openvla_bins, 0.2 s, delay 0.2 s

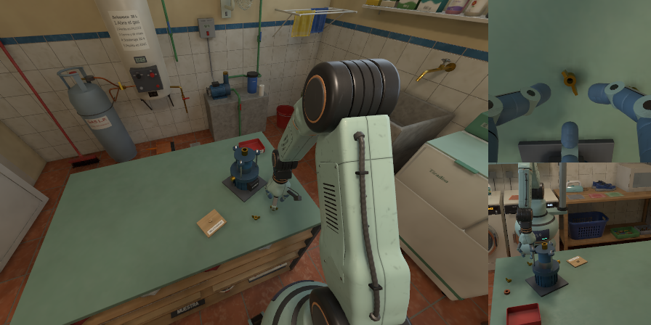R 138 167 789, 0 71 70, -98 15 -15, 42, tips 0 -29 147, 25 14 146, -25 15 146. Base. Camera 1573, 0 -70 -71

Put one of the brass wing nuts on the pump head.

128 129 129 128 128 128 76 128 128 128 128 128 128 128 128 128 128 128 128
